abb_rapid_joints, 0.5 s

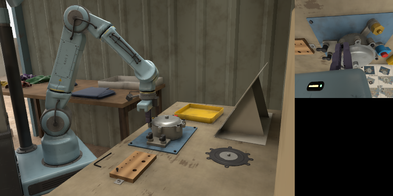R joints 17 14 -16 124 -8 50 0, 383 -196 83, 0 0 -100, 76 64 0, 6. Torso joints 389. Base. Camera -103 -985 405, 51 83 -24, 85 -53 -4
MoveAbsJ [17.4,13.7,-15.9,124.1,-7.8,50.0,0.0], vmax, fine, tool0;
g_MoveTo 6.4;
Set_torso [389.3];
Set_base [0.0,0.0,0.0];

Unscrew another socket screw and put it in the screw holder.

MoveAbsJ [25.0,13.0,-7.3,124.6,-10.9,49.6,-44.1], vmax, fine, tool0;
g_MoveTo 16.6;
Set_base [0.0,0.1,0.0];
